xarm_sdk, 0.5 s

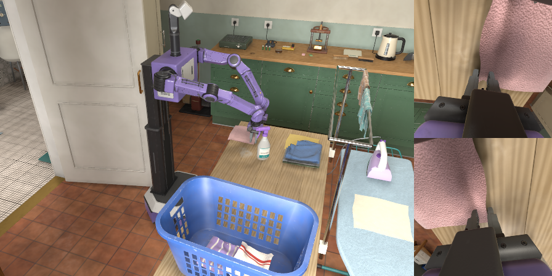R 580 -2 815, -4 0 -100, 100 0 -4, 23. L 579 145 815, -4 0 -100, -100 0 4, 22. Base. Camera 949 -1912 2032, -29 80 -53, 94 34 -1
right.set_servo_cartesian([579.6, -1.8, 815.4, -177.7, 0.0, 89.9])
right.set_gripper_position(205)
left.set_servo_cartesian([579.1, 145.2, 815.1, 177.5, -0.1, -89.9])
left.set_gripper_position(201)
base.move(0.0, 0.0, 0.0)

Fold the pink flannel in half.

right.set_servo_cartesian([570.9, -2.5, 813.5, -177.7, 0.0, 90.0])
right.set_gripper_position(88)
left.set_servo_cartesian([570.4, 146.1, 813.6, 177.6, -0.1, -89.9])
left.set_gripper_position(87)
base.move(-0.1, 0.0, 0.0)
